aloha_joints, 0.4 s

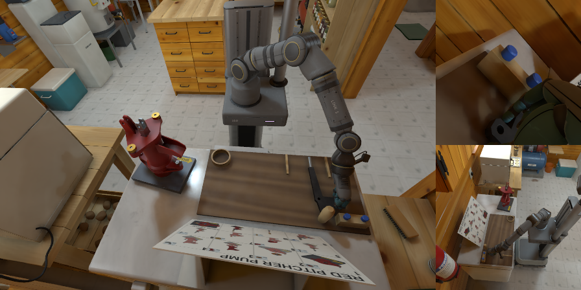R joints -51 51 -14 83 -38 26 78, 520 326 23, 0 0 -100, 100 -3 0, 18, tips 13 18 104, 13 61 105, 6 36 62. Torso joints 581. Base. Camera 853 20 722, -62 -14 -78, -12 99 -9
[-0.897, 0.885, -0.240, 1.443, -0.659, 0.447, 1.363, 0.22, 0.013, 0.018, 0.104, 0.013, 0.061, 0.105, 0.006, 0.036, 0.062, 0.581, 0.000, 0.000, 0.000]

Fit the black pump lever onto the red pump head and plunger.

[-0.897, 0.884, -0.239, 1.443, -0.659, 0.447, 1.363, 0.12, 0.013, 0.023, 0.104, 0.013, 0.054, 0.105, 0.006, 0.036, 0.062, 0.581, 0.000, 0.000, 0.000]
